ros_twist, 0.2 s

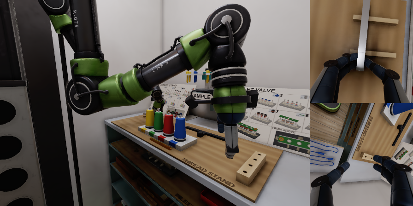R 298 -496 178, 45 14 -88, 75 48 46, 55, tips 0 -37 145, 12 36 146, -12 36 147. L 627 161 35, 0 37 -93, 100 0 0, 10, tips 0 12 144, 12 -14 146, -12 -14 146. Base. Camera -43 -630 327, 63 75 -18, 76 -64 -1

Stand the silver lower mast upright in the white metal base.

right_twist: {linear: {x: 0.000, y: 0.000, z: 0.000}, angular: {x: 0.00, y: 0.00, z: 0.00}}
right_gripper: {position: 0.056}
right_thumb: {thumb_x: 0.000, thumb_y: 0.000, thumb_z: 0.000}
right_index: {index_x: 0.000, index_y: 0.000, index_z: 0.000}
right_middle: {middle_x: 0.000, middle_y: 0.000, middle_z: 0.000}
left_twist: {linear: {x: 0.000, y: -0.004, z: 0.060}, angular: {x: 0.00, y: 0.00, z: 0.00}}
left_gripper: {position: 0.000}
left_thumb: {thumb_x: 0.000, thumb_y: 0.000, thumb_z: 0.000}
left_index: {index_x: 0.000, index_y: 0.000, index_z: 0.000}
left_middle: {middle_x: 0.000, middle_y: 0.000, middle_z: 0.000}
cmd_vel: {linear: {x: 0.000, y: 0.000}, angular: {z: 0.00}}
